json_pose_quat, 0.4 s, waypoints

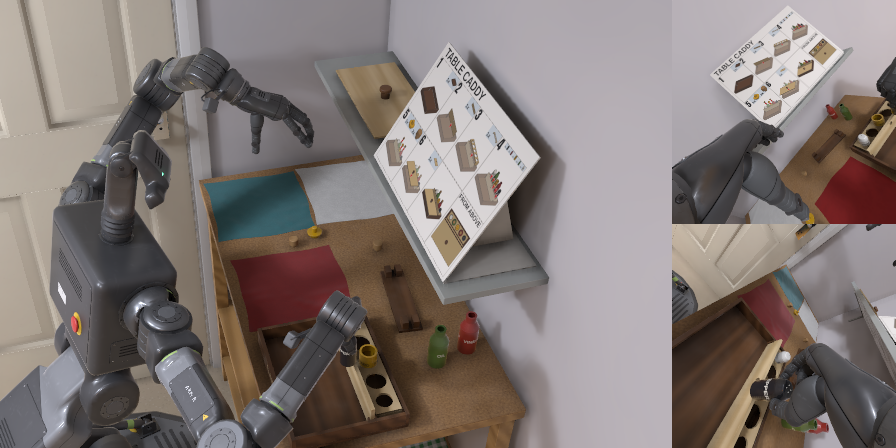R 398 -373 153, 31 -8 -95, 26 97 1, 17, tips 15 24 124, 15 66 125, 7 45 62, -10 43 56, -22 42 51. L 450 -11 392, 21 -16 -97, -77 58 -26, 96, tips 15 12 123, 21 -106 124, 4 -106 125, -13 -107 122, -28 -104 102. Base. Camera -270 -1378 1468, 41 65 -64, 86 -52 2
{"right": {"position": [0.398, -0.373, 0.153], "rotation": [0.163, 0.128, 0.978, -0.018], "gripper": 0.017, "thumb": [0.015, 0.024, 0.124], "index": [0.015, 0.066, 0.125], "middle": [0.007, 0.045, 0.062], "ring": [-0.010, 0.043, 0.056], "little": [-0.022, 0.042, 0.051]}, "left": {"position": [0.450, -0.011, 0.392], "rotation": [0.058, -0.443, 0.887, -0.116], "gripper": 0.096, "thumb": [0.015, 0.012, 0.123], "index": [0.021, -0.106, 0.124], "middle": [0.004, -0.106, 0.125], "ring": [-0.013, -0.107, 0.122], "little": [-0.028, -0.104, 0.102]}, "base": [0.000, 0.000, 0.000]}

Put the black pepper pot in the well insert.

{"right": {"position": [0.428, -0.456, 0.146], "rotation": [0.162, 0.128, 0.978, -0.020], "gripper": 0.001, "thumb": [0.017, 0.044, 0.118], "index": [0.018, 0.045, 0.119], "middle": [0.007, 0.044, 0.063], "ring": [-0.010, 0.044, 0.055]}, "base": [0.000, 0.000, 0.001]}
